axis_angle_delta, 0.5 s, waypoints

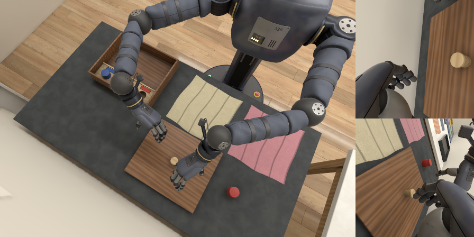R 638 -268 116, 49 6 -87, -10 99 1, 80, tips 15 -1 124, 21 94 125, 4 95 126, -13 95 121, -28 95 107. L 729 -64 113, 36 31 -88, -64 77 0, 75, tips 15 -2 125, 21 -91 126, 4 -92 125, -12 -91 122, -27 -92 108. Base. Camera 779 -92 870, -30 -13 -95, -41 91 1

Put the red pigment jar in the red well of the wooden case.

right position: 0.1 0.1 0.1; rotation: -0.90 -0.25 -0.35 0.1; gripper: 8.0; thumb: 0.0 0.1 0.0; index: 0.0 0.0 0.0; middle: 0.0 0.0 0.0; ring: 0.0 0.0 0.0; little: 0.0 0.0 0.0
left position: 0.0 0.1 0.0; thumb: 0.0 0.0 0.0; index: 0.0 0.0 0.0; middle: 0.0 0.0 0.0; ring: 0.0 0.0 0.0; little: 0.0 0.0 0.0
base: 1.1 0.2 17.1
